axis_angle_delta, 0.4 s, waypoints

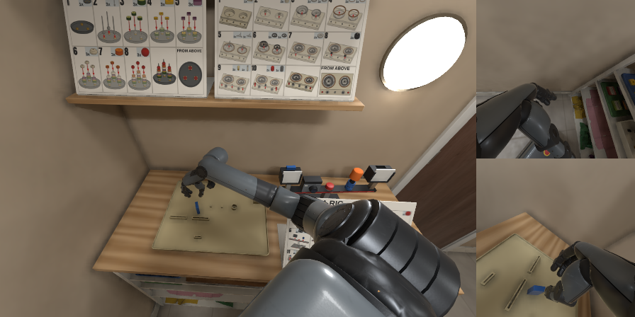R 592 -214 1034, 0 1 -100, 72 70 0, 29, tips 17 24 124, 26 70 124, 6 69 125, -13 40 67. L 245 303 725, 26 -76 -60, -49 -64 59, 96, tips 17 13 122, 29 -106 123, 6 -107 125, -18 -107 121. Base. Head -40 42. Camera 114 -54 1657, 57 -48 -67, -64 -77 0

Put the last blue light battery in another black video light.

right position: 1.2 0.1 -6.6; rotation: 0.00 -0.01 1.00 22.9; gripper: 2.9; thumb: 0.0 0.0 0.0; index: 0.0 0.0 0.0; ring: 0.0 0.0 0.0
left position: 0.0 0.0 0.0
base: 0.0 0.0 0.0
